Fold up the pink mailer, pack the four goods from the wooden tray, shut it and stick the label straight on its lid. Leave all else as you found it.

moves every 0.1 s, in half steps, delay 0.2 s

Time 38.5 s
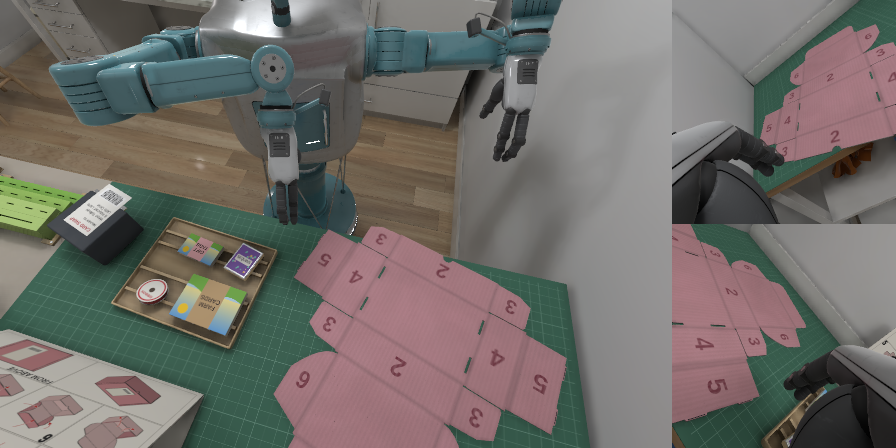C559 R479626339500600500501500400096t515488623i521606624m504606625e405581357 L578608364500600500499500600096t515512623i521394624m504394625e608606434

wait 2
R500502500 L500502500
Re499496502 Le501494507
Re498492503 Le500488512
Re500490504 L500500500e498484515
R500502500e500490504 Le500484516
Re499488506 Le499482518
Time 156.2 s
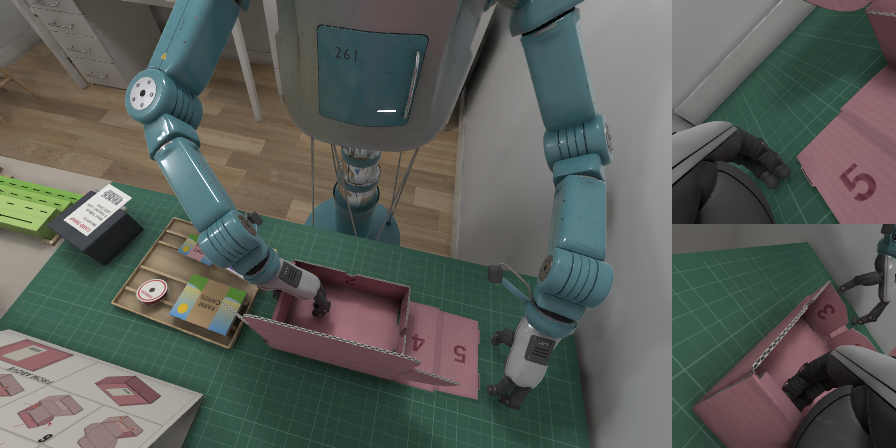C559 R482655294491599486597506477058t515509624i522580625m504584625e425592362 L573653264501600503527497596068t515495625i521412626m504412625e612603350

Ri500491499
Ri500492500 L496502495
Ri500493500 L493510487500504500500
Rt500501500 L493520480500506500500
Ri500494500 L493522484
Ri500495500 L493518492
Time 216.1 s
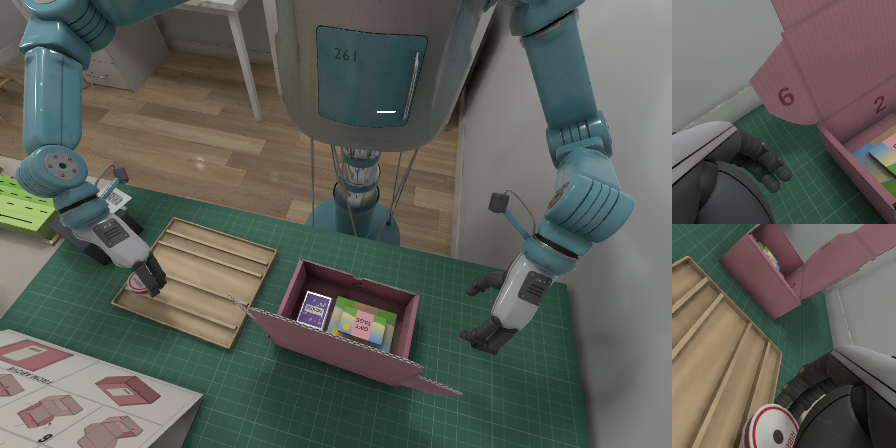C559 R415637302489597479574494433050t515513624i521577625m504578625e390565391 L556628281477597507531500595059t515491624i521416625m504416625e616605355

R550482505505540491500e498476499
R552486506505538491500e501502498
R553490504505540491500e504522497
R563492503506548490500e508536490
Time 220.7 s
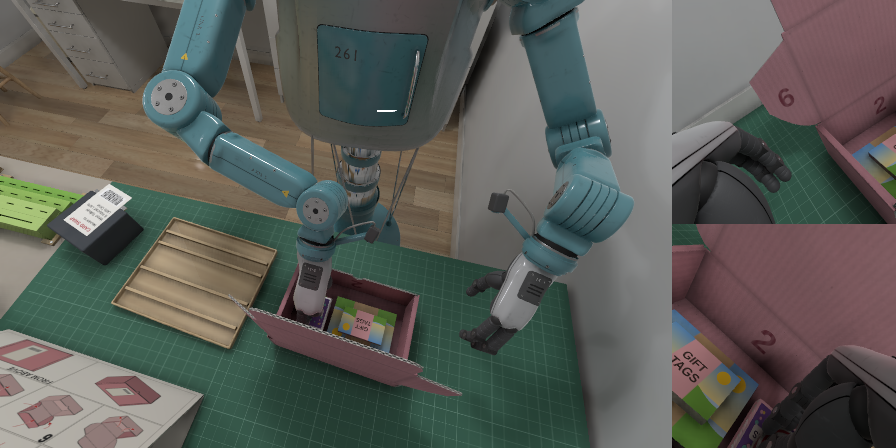C559 R491650290501600500469501405005t515538625i521549625m504566625e438587353 L556628281477597507531500595059t515491624i521416625m504416625e615605355

R496488503t501496500i500510502m500511501
R500472504t501464504i500535504m500523503
R503460506t500454503i501541502m500526502
R505454507t501462500i499532498m500520500e493476492
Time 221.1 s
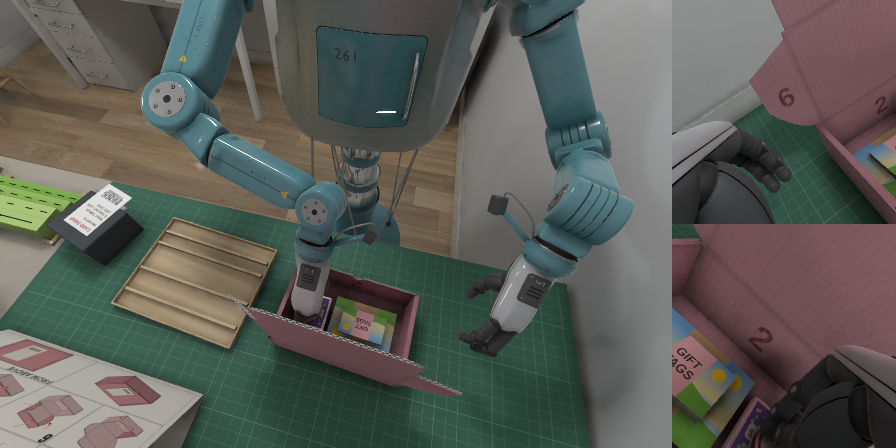C559 R490647290500600500469500405014t514537624i523561628m504572626e437587353 L555628280477597507531500595059t515491624i521416625m504416625e615605355

R506450510i498517497m500514499e494474490
R502450513499502497500t502492499e487476495
R494452515498502495500
R480460516497502489500
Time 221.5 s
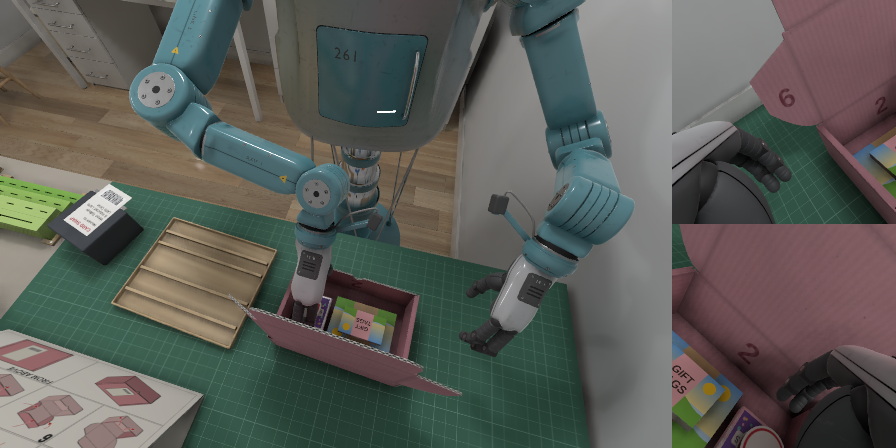C559 R491637292501600499468499405079t515500624i521593626m504594626e434582351 L555628280477597507531500595059t515491624i521416625m504416625e615605355

R462476518495506481500
R451488518493506476500
R451492518491506475500
R457494515493506480500
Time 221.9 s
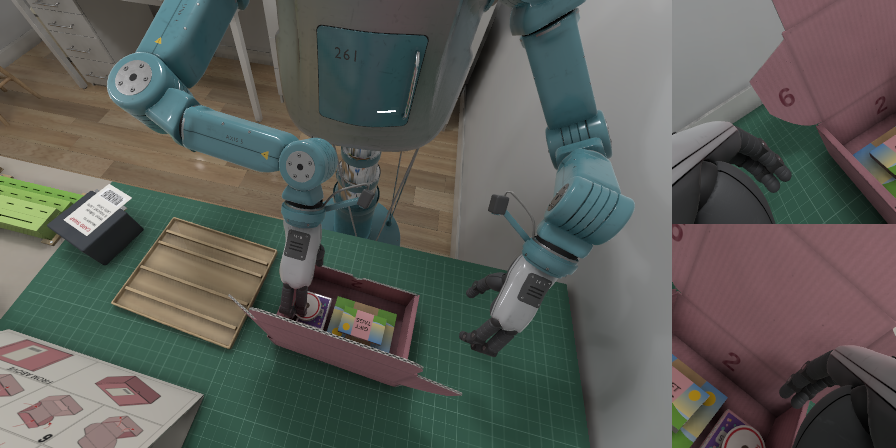C559 R485631295513599495465500406080t515499624i521594626m504595625e423581357 L555628280477597507531500595059t515491624i521416625m504416625e615605355

R468498512495504484500
R478500506497502489500
R489500503
hold
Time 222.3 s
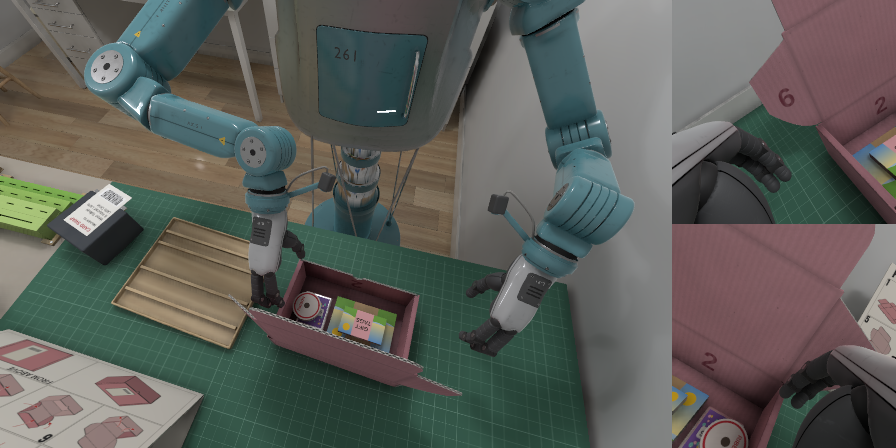C559 R478630298525596490462500407080t515499624i521594626m504595625e413583365 L555628280477597507531500595059t515491624i521416625m504416625e615605355

hold
R519510486505496512500t500504500i500499500m500498500
R538522473509494525500t500506500i500496500m500495500e562492446
R549532466513492535500
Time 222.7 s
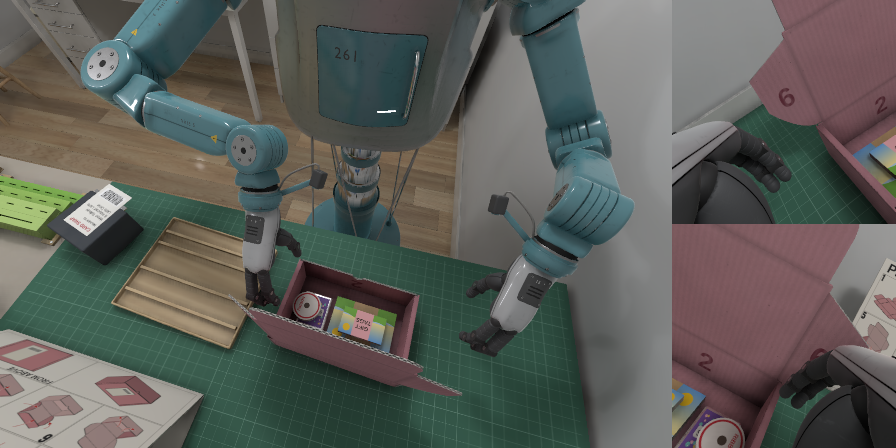C559 R478630298524596490462500407080t515499624i521594626m504595625e415583364 L555628280477597507531500595059t515491624i521416625m504416625e615605355

R548540467512490536500i500496500m500496500
R530552480507494524500t500504501i500499500m500499500
R508560493t500508501i500497500m500498500
R497562501t499500500i500499500m500499500
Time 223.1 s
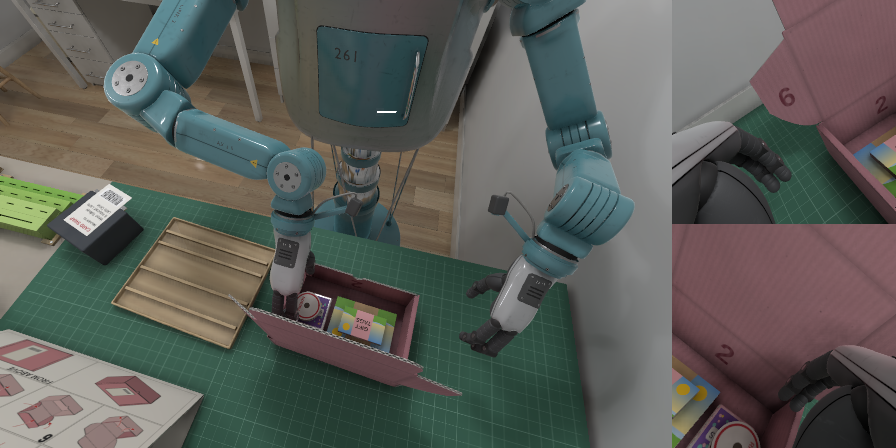C559 R487639291500600500468500405069t515505624i521589626m504589625e432583353 L556628280477597507531500595059t515491624i521416625m504416625e615605355

R497556501t500498500
R498544499
R500532500t500501500i500498500m500497500e505508503
R499518502t500503500i500496500m500495500
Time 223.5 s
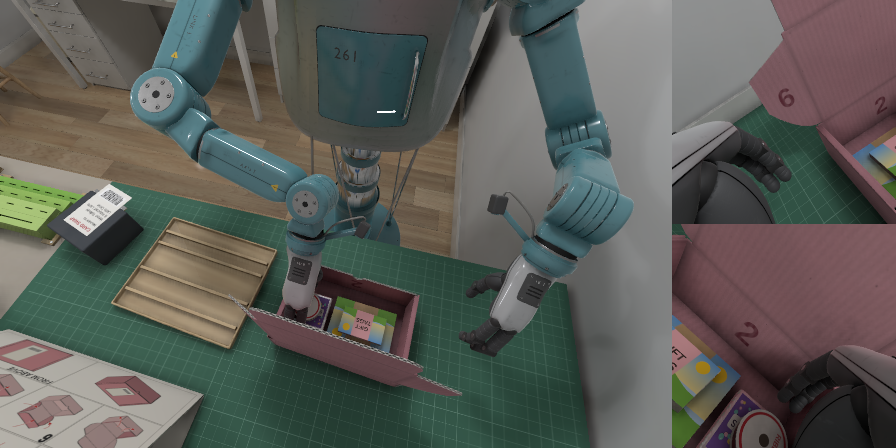C559 R486651291500600500468500405067t515506625i521588626m504588625e434588355 L555628280477597507531500595059t515491624i521416625m504416625e615605355

R500506500m500495500
R500502500t500503500i500496500m500495500
Rt500503500i500496500m500495500
Ri500496500m500495500
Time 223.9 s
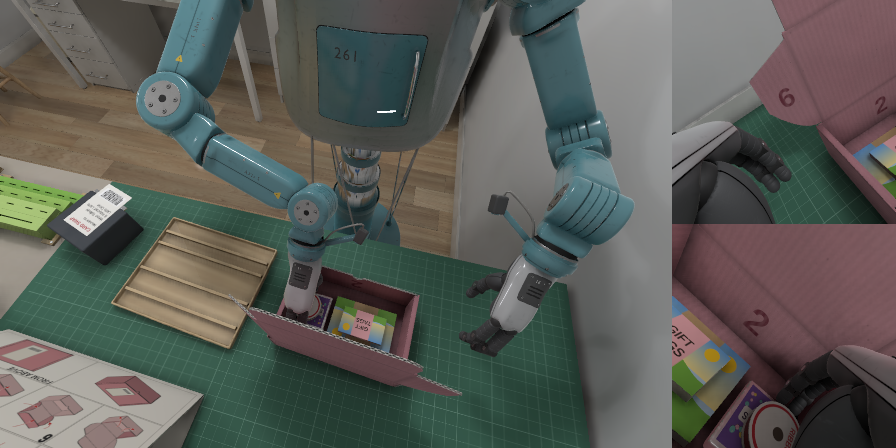C559 R486653291500600499468499405060t515509625i521583626m504583626e434588355 L555628280477597507531500595059t515491624i521416625m504416625e615605355

Rt500503500i500495500m500495500
Rt500504500i500495500m500500499
Ri500495500m500501500
Rt500500499i500499500m500499500
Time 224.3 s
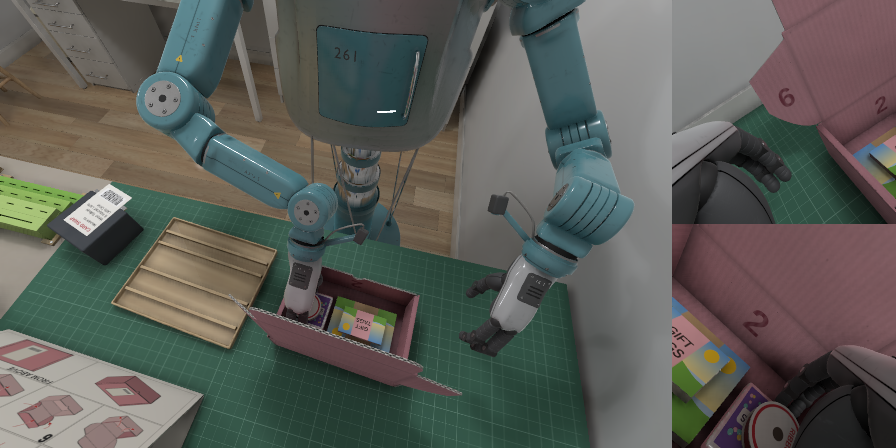C559 R486653291500600499468499405054t515511625i521579626m504582625e434588355 L555628280477597507531500595059t515491624i521416625m504416625e615605355

Rt500504500i500497500m500497500
Rt501508499i500494499m500496499
Rt501511499i500493499m500496499
hold
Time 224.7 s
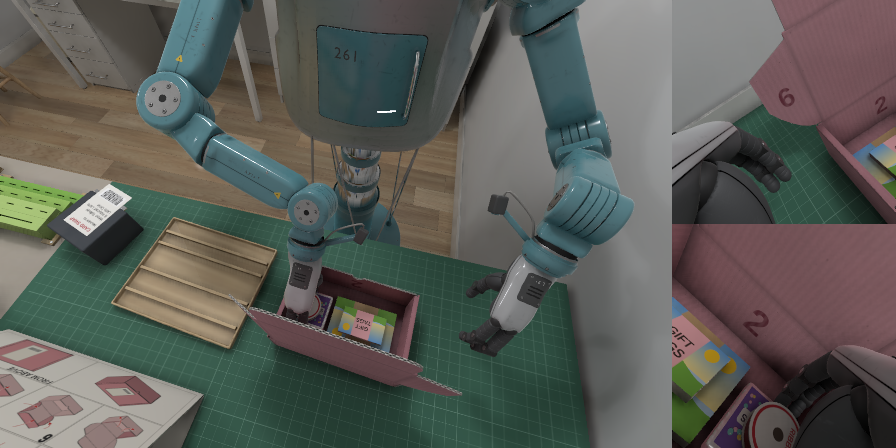C559 R486653291500600499468499405052t515512624i521578626m504581625e434588355 L555628280477597507531500595059t515491624i521416625m504416625e615605355

Rt501511499i500492499m500495499
R502500501
R505496498
R511496497
R515496494
R517498494
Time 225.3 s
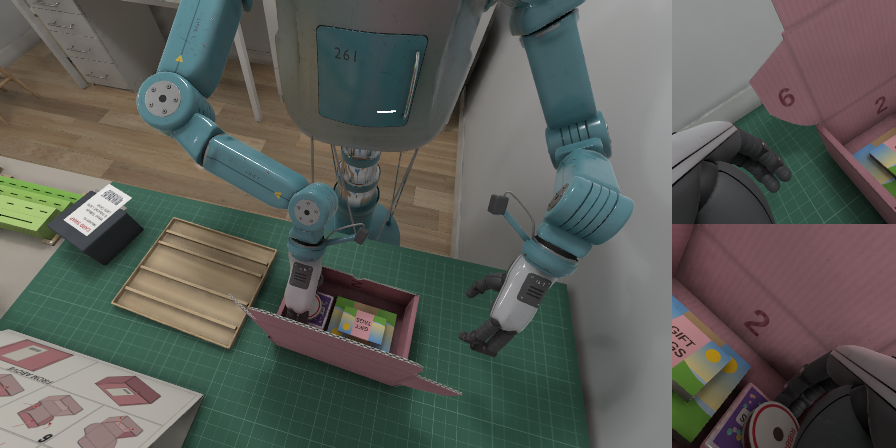C559 R487653291500600500468500405052t515512624i521578625m504581625e435588354 L555628280477597507531500595059t515491624i521416625m504416625e615605355

R515502494
R509504496
R505504498
hold
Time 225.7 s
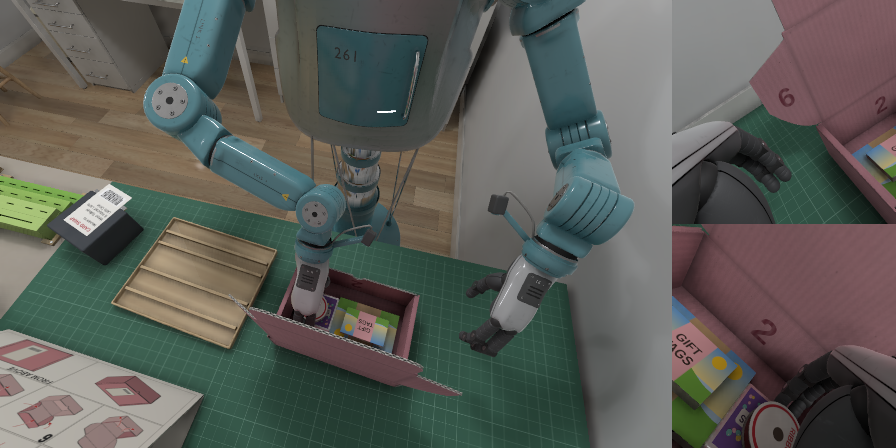C559 R490653290500600500468500405052t515512624i521578625m504581625e438589353 L555628280477597507531500595059t515491624i521416625m504416625e615605355

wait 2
Rt500510499i500494499
Rt500504500i499500500m500501500
Rt500497500i500507500m500505500
Rt500494500i500509500m500507500
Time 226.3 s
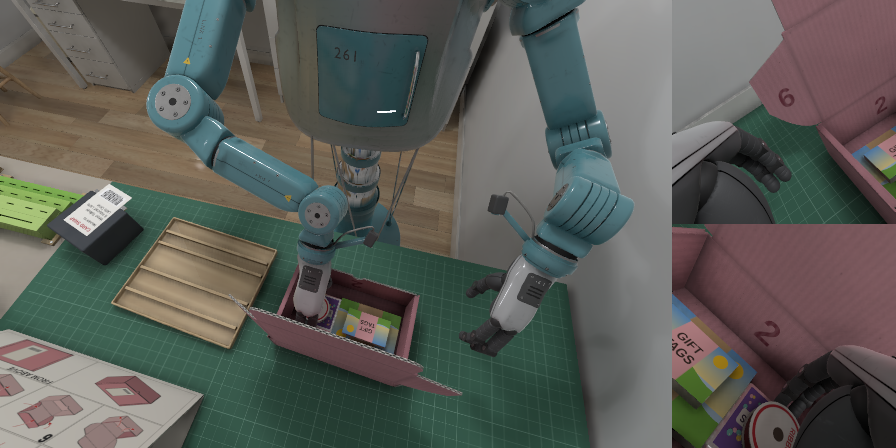C559 R491653290500600500468500405053t515512624i521578625m504581625e438589353 L555628280477597507531500595059t515491624i521416625m504416625e615605355

Rt500493500i500509500
R500502500t500494500i500504500
hold
Rt500499500
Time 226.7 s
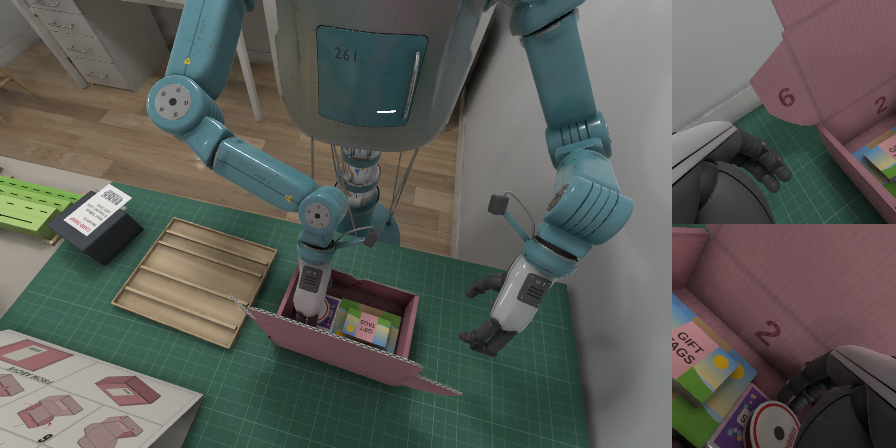C559 R491653290500600500468500405068t515505624i521588625m504587625e439589353 L555628280477597507531500595059t515491624i521416625m504416625e615605355

R502486501t500501500
R503462502
R506434506
R513410514e485460485
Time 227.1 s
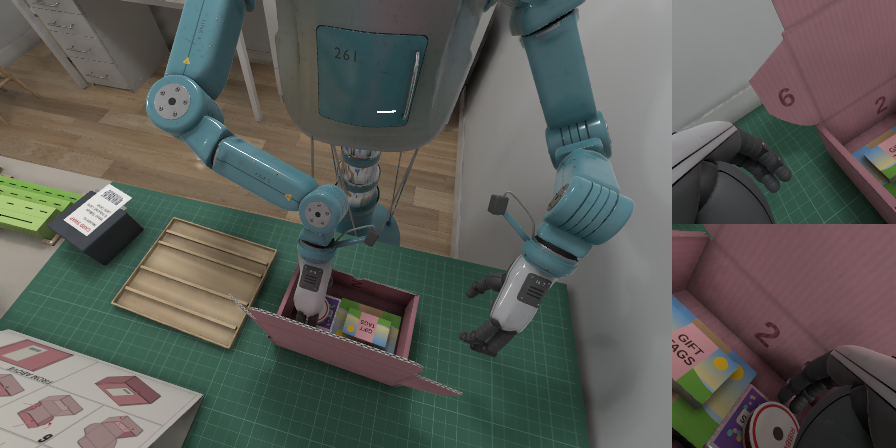C559 R491648290500600500468500405067t515505624i521588625m504587625e438588353 L555628280477597507531500595059t515491624i521416625m504416625e615605355

R497408521498500495500t500495500i500506500m500506500e467460493
R466426529495504484500t500494500m500507500e430474518
R431456530492508473500
R407484531489508466500
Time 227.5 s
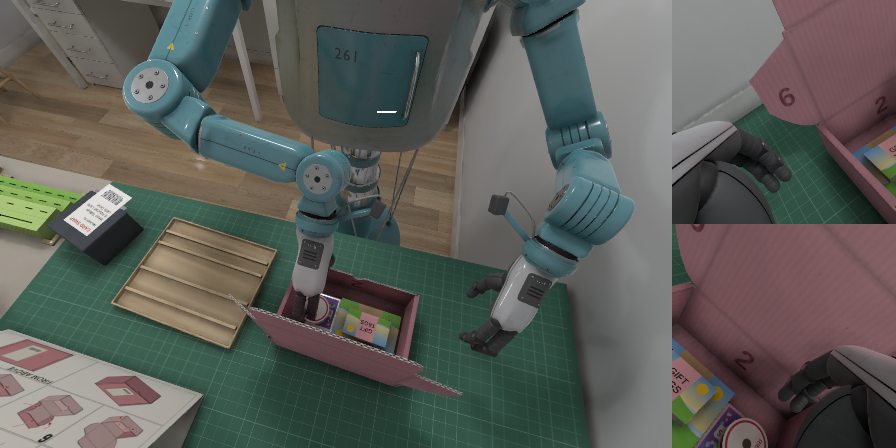C559 R490632294505600497467499406076t515502624i521593626m504592625e429581353 L556628280477597507531500595059t515491624i521416625m504416625e615605355

R423514519490508469500 L502496485499500502500t500505500i500495500m500495500
R466538499495504481500 L505488459494498506500t500506500i500494500m500494500
R499548486499502493500 L500486431491498511500m500495500
R507544488 L489490409491498511500
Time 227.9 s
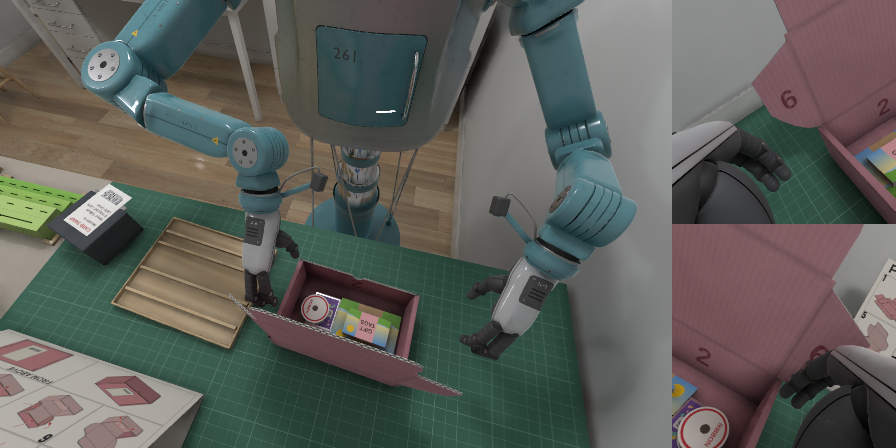C559 R476633298525596490462500407079t515500624i521594626m504594625e412584366 L556627276475597506530502595067t515494624i521412625m504412626e614605353

R502536497e507510499 L469498407493498508500
R500532500 L444504423496498503500
R501536503 L441508467
R502536505i500501500 L455508523
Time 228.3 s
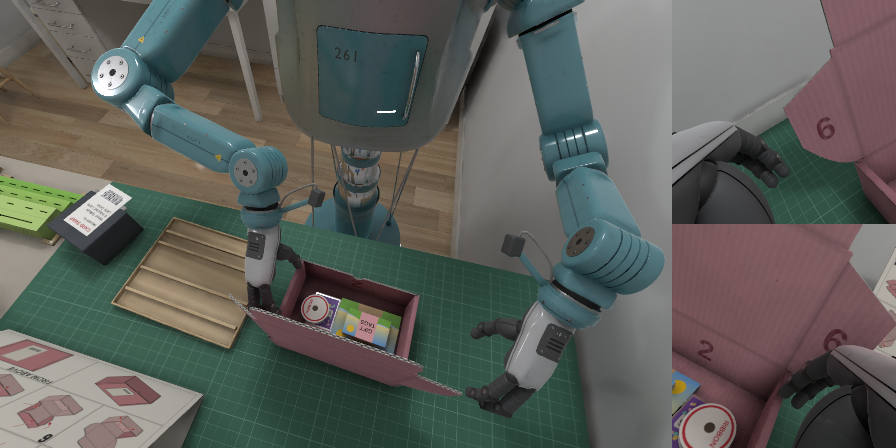C559 R477638295527596490462501408082t516496624i521593625m504594625e414586366 L547626257469595501529508595071t515496624i521410625m504410625e602601343

Rt499504501 L473514565494504499500
Rt498505501 L484518585487510499500
L476522580475516500500i501501501
Rt498506501i500502500 L457526561462518499500
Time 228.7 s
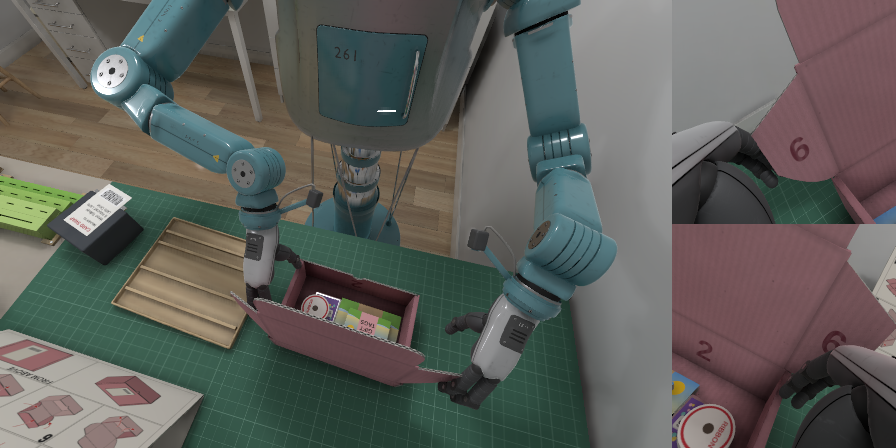C559 R477638295527596490462501407082t516497624i521593625m504594625e414586366 L543628269470595497531513594072t515496624i520409625m504410625e604607350

L443522537451510502500i502502501
Rt498506501 L436518517448500507500
L432514494447492509500
Rt497507501 L430512474446488507500
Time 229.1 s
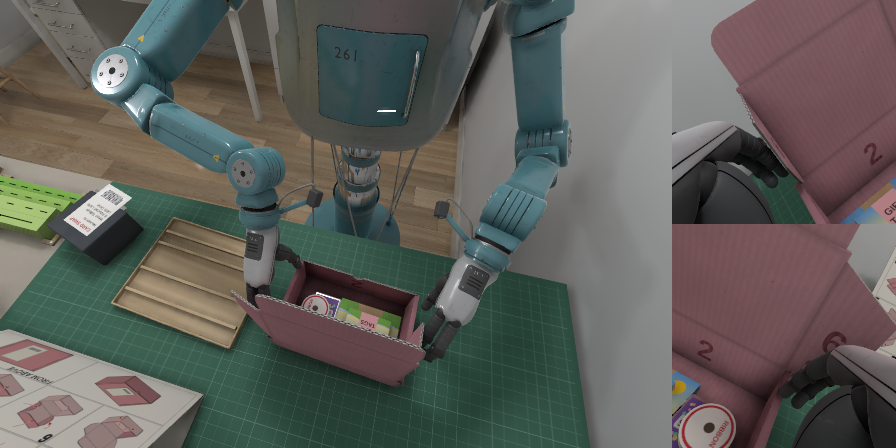C559 R477638296527596490462501407082t516497624i521594626m504594625e414586366 L533631277467589468536543583071t515497624i521410626m504410625e604618365

L431512459452488503500
L440514451463488497500i502498499
Rt497507501 L459512459477490496500i501497499
L479508477i501496499
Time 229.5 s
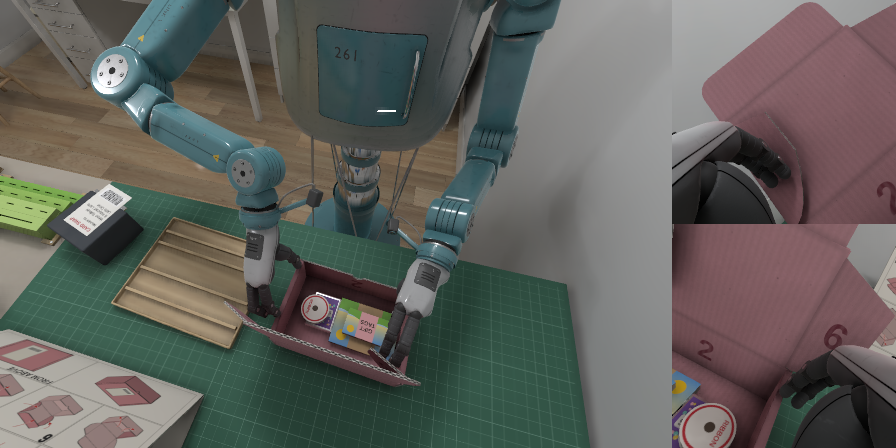C559 R477638296527596490462501407082t516498624i521594626m504594625e414586366 L519633268470571436527571565070t515497624i522413626m504410625e582626373

Rt496508500 Li501495500
Li501495500
L507500504504502500500i500494500
Rt496508501 L520496518512506502500
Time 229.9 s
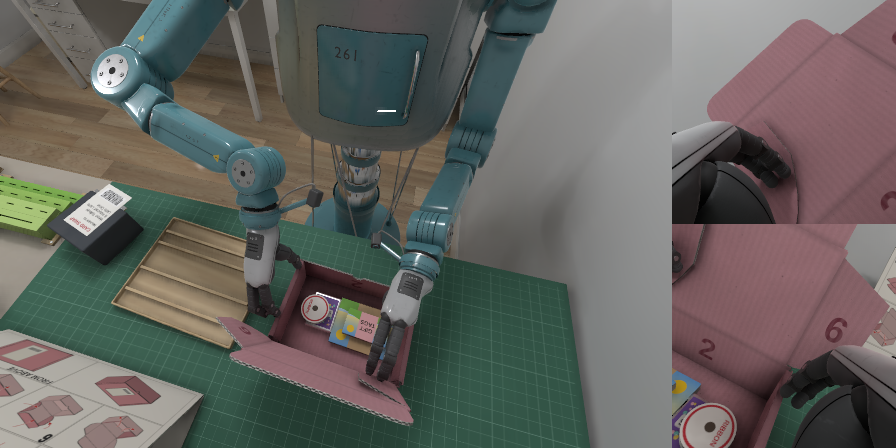C559 R477638296527596490462501407082t516498624i521595625m504594625e414586366 L517634267471569434527572564070t515497624i522412625m504410625e576626374

Rt496509501 L536494529522510501500i500495500
L545494534530512500500
Rt496509501i500500499 L552496529538512498500i499499500
L557496521541512493500
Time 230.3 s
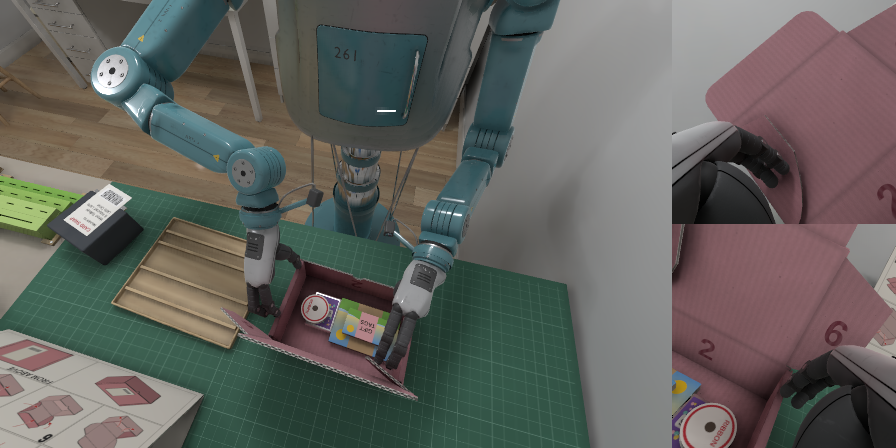C559 R477638296528596490462502408082t516498624i521595625m504594625e414586366 L524632273467577445530564571073t515497624i522406625m504410625e591624372

L558494519534510492500i499501500
Rt496510501i500499500 L562492525522504494500i500503500
Ri500499501 L557494534512502495500
Rt496511501 L548496538
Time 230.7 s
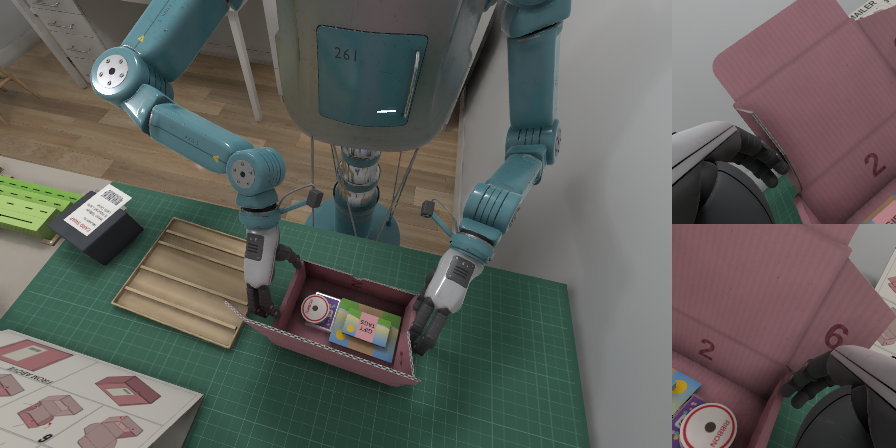C559 R477639296528596491462502407082t515498624i521595624m504594625e414586366 L536631279468588466537545581073t515497624i521408625m504410625e608617367

Ri501499501 L532498529i500501500
Rt496511502 L515500511
Ri501498501
Rt495511501 L500502496
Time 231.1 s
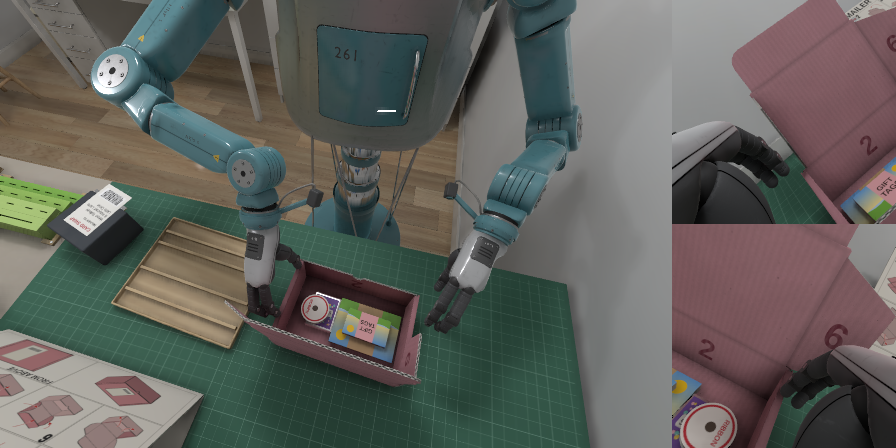C559 R477638296528596491462502408081t516498624i521595625m504594625e414586366 L544630286469589468538543582072t515497624i521409625m504410625e616614372

Rt497506501
Rt499507500i500495500m500498500 L497502489509496500500t500504500i500496500m500496500
Rt500512501i500492501m500496500 L490500476525492500500
Rt500518501i499488501m500494500 L485500466538488498500
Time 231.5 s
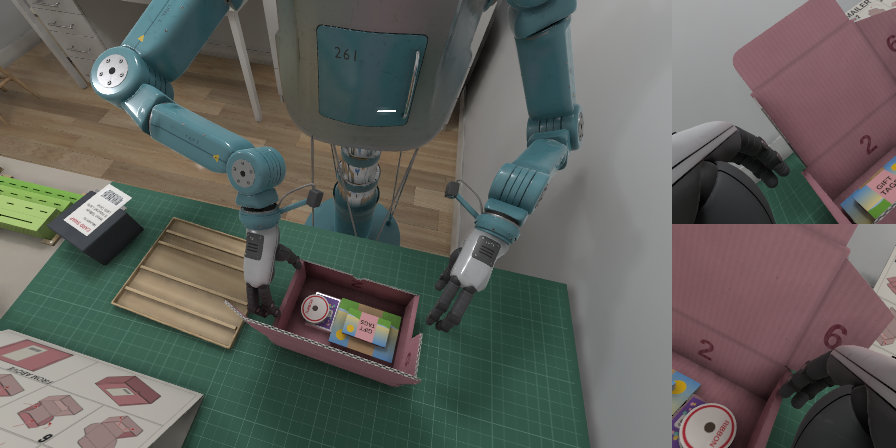C559 R477638296527596490462502408081t516498625i521594626m504594625e414586366 L543630286469590469537541583074t515497624i521409625m504409626e616614371

Rt500516501i499491501m500497500 L481500464546486496500
Rt499513501i499493500m500500501 L479504463546486496500
Rt499510501i500495500m500502500 L477514464540486497500
Rt499508501i500496501m500502500 L474526472531490499500
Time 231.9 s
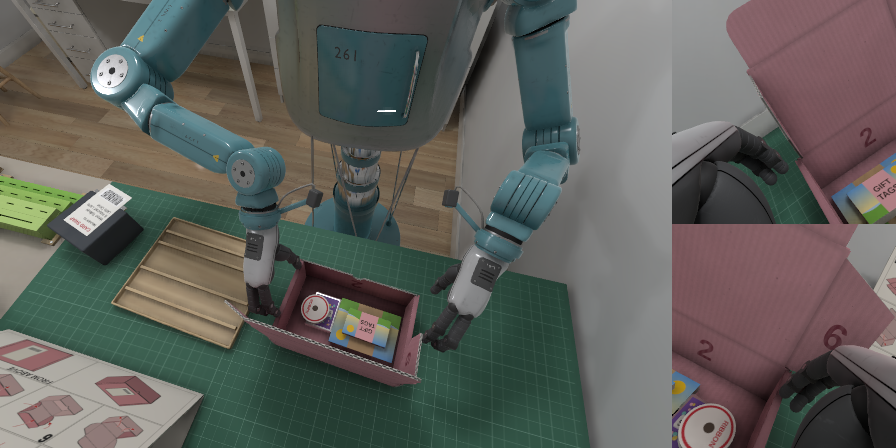C559 R477638296527596490462501407080t516497624i521594625m504590626e414586366 L539630279473596499528509596079t515500624i521406625m504406625e606612356

Rt499506501i500497501m500502500 L475536484514496499500
R504526505i500498501m500502500 L482540492
R504504505t499503501i500501500m500504500 L491538495
R492488510498500503500t499505500i499496500m500498500 L497532496
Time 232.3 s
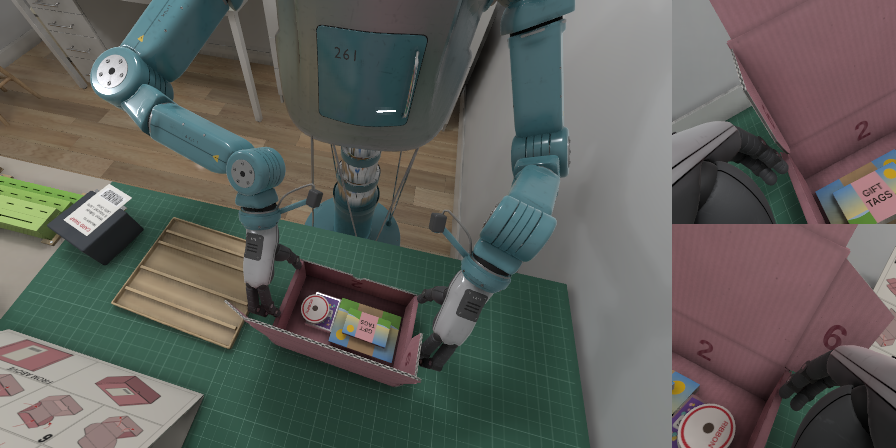C559 R477638296527596490462501407080t516498625i522594626m504592625e414586366 L535637277474596508525499597079t515500624i521406625m504406625e598611351

R469476515494498503500i499496500 L502532501
R443464523492496502500i500497500 L500536504
R425458532490496501500t500504500i500497500m500498500e432462556 Lt497496501
R418456520490496501500t500517500i500489500m500494499 Lt497495501
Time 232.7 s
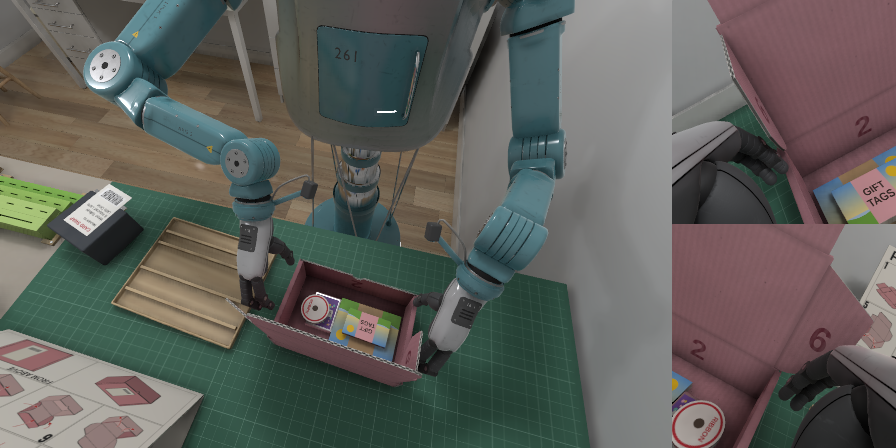C559 R469632300526596487464497407073t516503625i521590626m504590625e408583371 L535638276473596508525499597083t517504624i521406625m504406625e597611351

R420462496492496502500t500503500i500499500m500499500 Lt496494501
R444478462495496502500t499495499i500504499m500502500
R479496427 Lt496493501
R519508433t500495500i500503500 Lt495493501
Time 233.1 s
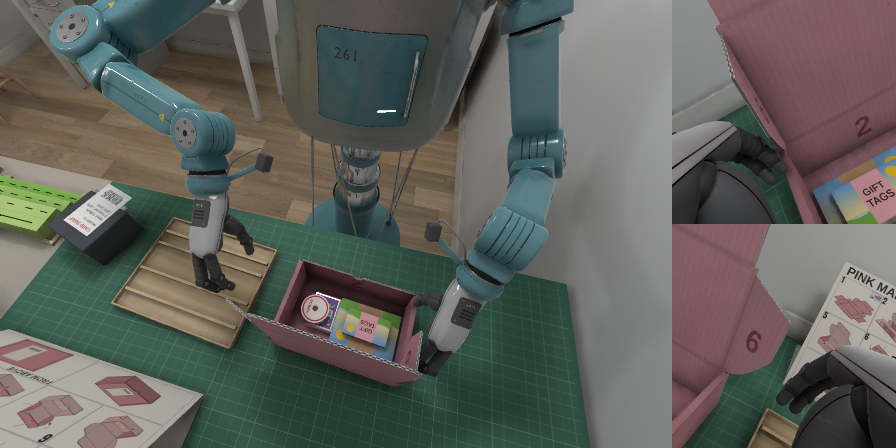C559 R455626299525595482466491406065t515508625i521587626m504589625e397576380 L535638276473596508525499597083t517504624i521406625m504406625e597611351

R552508476 Lt495492501
R570512518495496504500e526518478 L501536507t495491501
R573520541486488513500e518524492 Lt495490501
R572524535476484519500e524536495 Lt494490501
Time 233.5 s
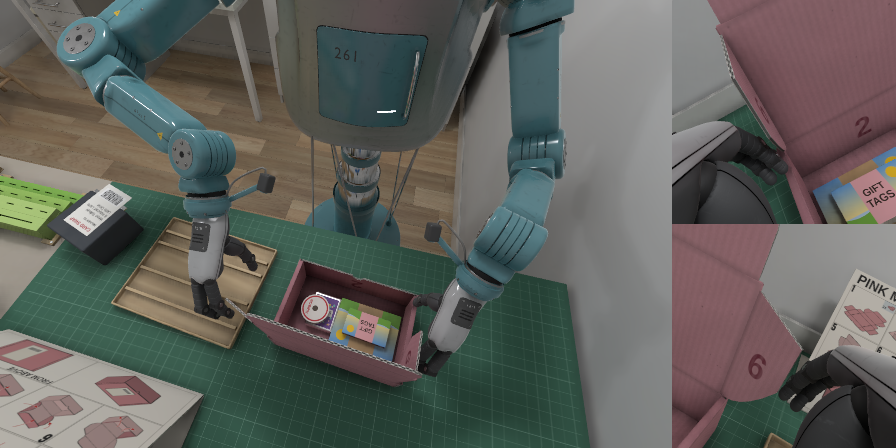C559 R465628294523595480469488406072t515503625i521591625m504590625e404579373 L535638276473596508525499597083t517504624i521405625m504406625e597611351

R568524513466486524500e535546487
R562520487458492527500i501498500 L500536504498500499500t494489500i501501500
R555516471454502525500 L500536504
R548514456454510525500i502500500
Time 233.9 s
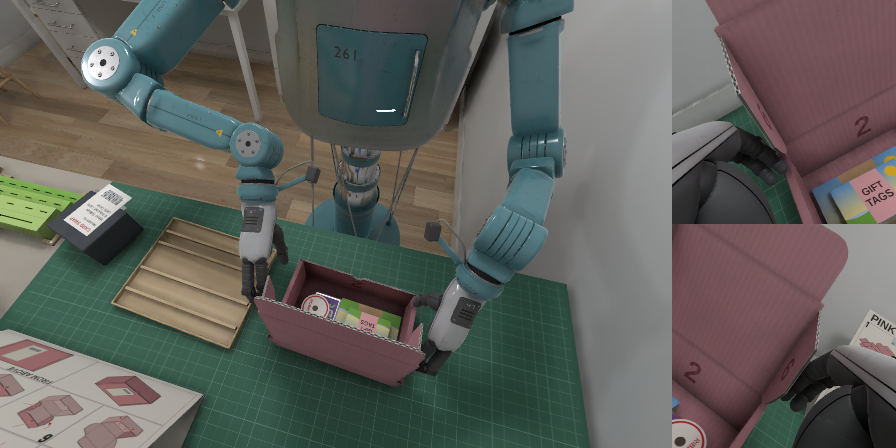C559 R478631295508590457480459411072t515503625i520590625m504590625e411588370 L535638276473596508525498597083t516503624i521405625m504406625e597611351

R540514437456512526500e585542467 Lt493488501
R529514427463512525500e581526465 Lt493488501
R518512427472512521500e572514469 Lt493487501i501502501
R507510447485508515500i501503500 Li501502501
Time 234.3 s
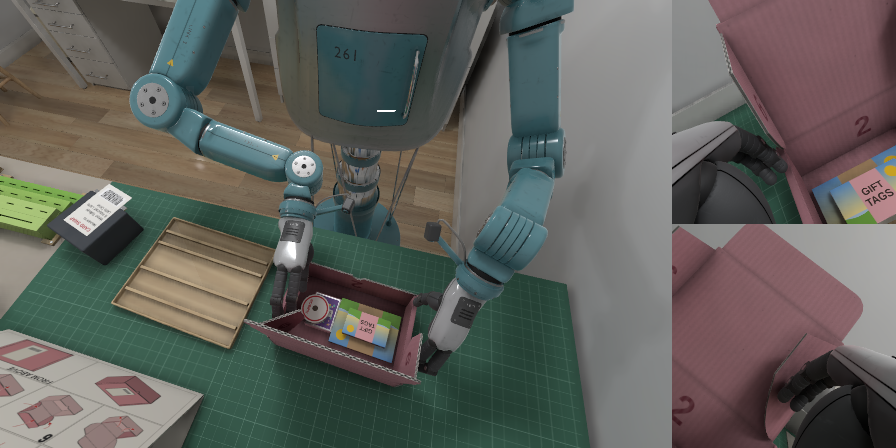C559 R484633284491575434482434427071t515503625i521588625m504590625e428597364 L535638276473596509524498597083t516503624i521405625m504406625e597611351

R502506471494504506500i501504500 Lt493486501
Li501503501
R498504495i501505500 Lt492486501
R496502507504498497500 Lt492485501
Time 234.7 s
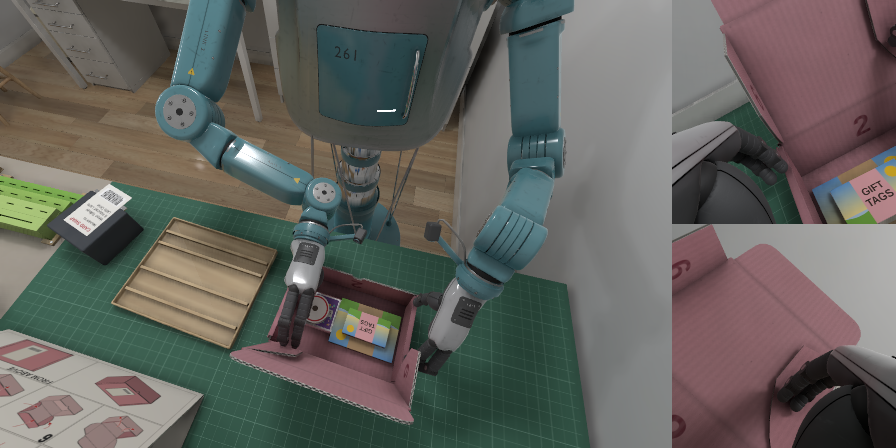C559 R485634277483569429484427433071t515503625i522588626m504590625e435598361 L535638276473596508524498597082t516503624i521405625m504406625e597611351

R494498527509494491500i500505499
R489494544518490485500
R481494554526490482500 Lt497491501i500501500m500501500
R474494554531490481500e431474526 Lt499490501i500504501m500502500
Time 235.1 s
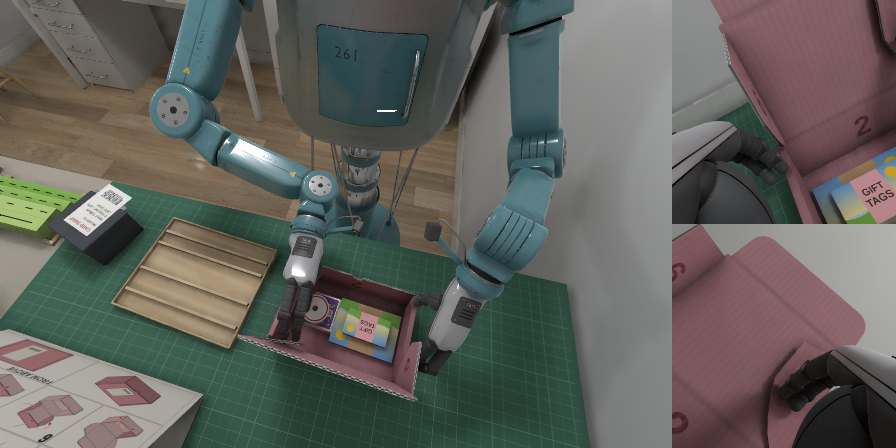C559 R484632285492575435482434427073t515503625i522592625m504590625e429598364 L535638276472596508524498597082t516503624i521405626m504406625e597611351

R466494548536490481500e428464526 Lt499487501i500506501m500503500
R464494548531490485500i499500500e433466529
R468492558523494492500i499498501e446476532
R476494560e460486530 Lt498487501
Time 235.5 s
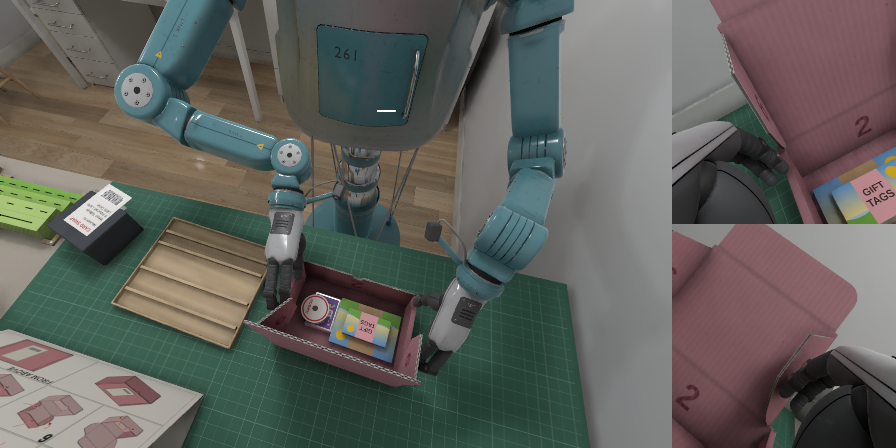C559 R478631297505588452481454413073t515503625i521593625m504590625e414592370 L535638276473596508525499597081t517503624i521406626m504409625e597611351

R486496558i500498500 Lt498489501i500504500
R492498543 Lt498490501m500499500
R496500519 Li500503500
Lt498492501i500502500
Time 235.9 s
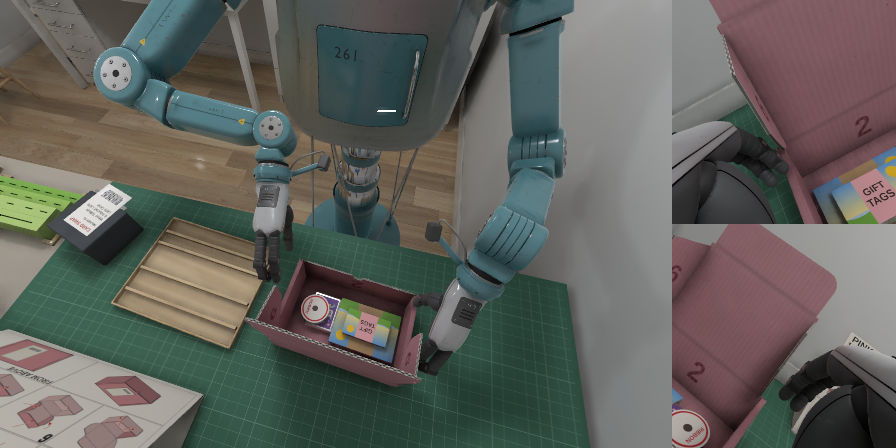C559 R475630309506589455481456412072t515503625i521591625m504590625e408590376 L535638276473596508525499597081t517504624i521406626m504409626e597611351

Lt498493501m500498500
Lt498494501i500501501
hold
Lt498494501
R499504493 Lt498491501i499502500m500501500
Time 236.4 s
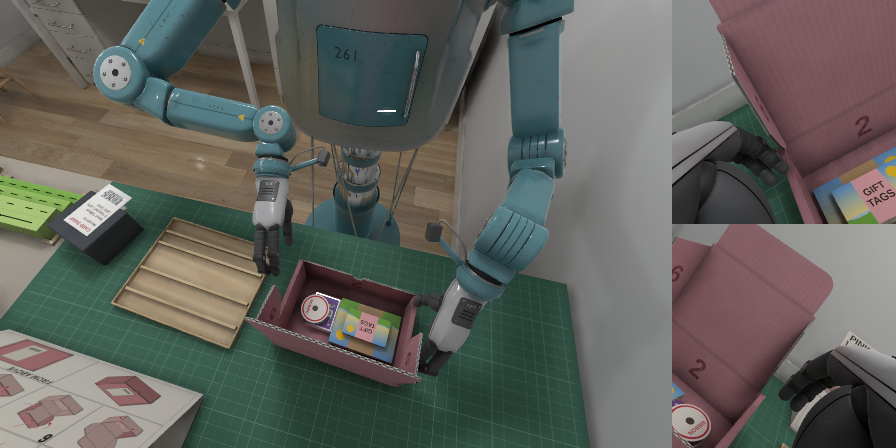C559 R475630309506589455481457412072t515503625i521591625m504590625e408591376 L535638276473596508525499597082t517504624i522406626m504407625e597611351

Lt498487501i499505500m500502500
Lt498485501i499506500m500503500
hold
Lt498488501i500504501m501500500
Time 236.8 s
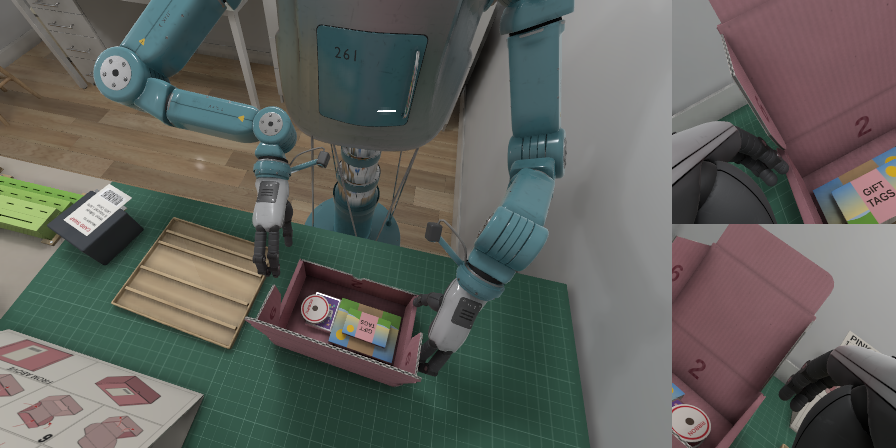C559 R475630308506589455481457412072t515503625i521591625m504590625e408591376 L535638276473596508525499597081t517503624i521406625m504409626e597611351

R500498496503500499500t500497500i500503500m500503500 Lt498492501i500503500m500498500
R509474489504502500500t500491500i500508500m500509500 Lt498493501i500502500
R516446479505506498500t500487499i500510501m500514500 Lt498494501m500498500
R525422472505508498500t500488498i500509500m500512500e528472449 Lt498494501
R531408469508510498500i500507499m500507500e537462438 Lt498495501i500501501
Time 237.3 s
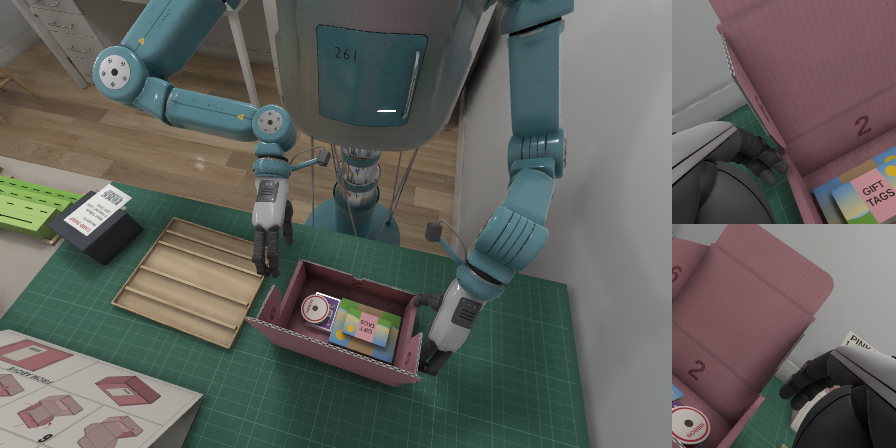C559 R477624306506590457479459411090t515494625i521599625m504599625e409589373 L535638276473596508525499597082t517504624i521406625m504408626e597611351

R532400467510512499500e546458434 Lm500499500
R533398466510512499500t500499500e549456436
R532400463508510498500e554452441 Lt498492501i500502500m500501500
R533406457508510498500e556450444 Lt498488501i499504500m500502500
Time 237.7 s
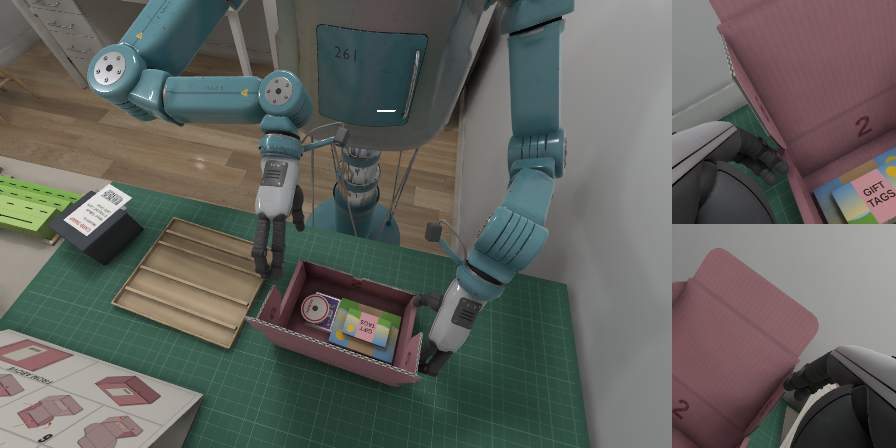C559 R484603300504592462472465411096t515487623i521605625m504606625e419580359 L535638276473596508525499597083t517504624i522406626m504406626e597611351

R533428436505508498500e559454453 Lt498486501i499506500m500503500
R533454413504504500500e558462461 Lt498487501i499505500
R530480397e556474469 Lt498490501i500504501m500500499
R529504395e555486476 Lt498491501i500503501m500498500
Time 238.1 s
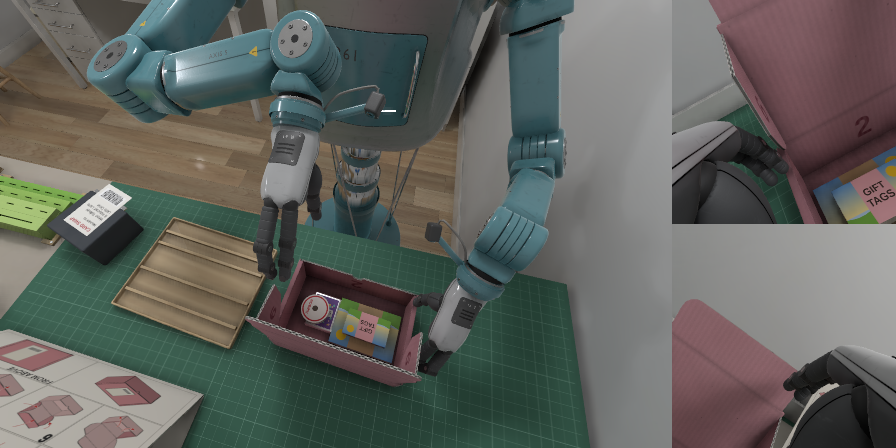C559 R491587288503594467466469411096t515488623i521605625m504606625e431571349 L535638276473596508525499597081t517504624i521406625m504409626e597611351

R526542416e546508487 Lt498493501
R527574448e536528497 Lt498494501i500502500
R529578498499500497500e520538505 Lm500499500
R530564540502500497500 Lt498494501i499501500
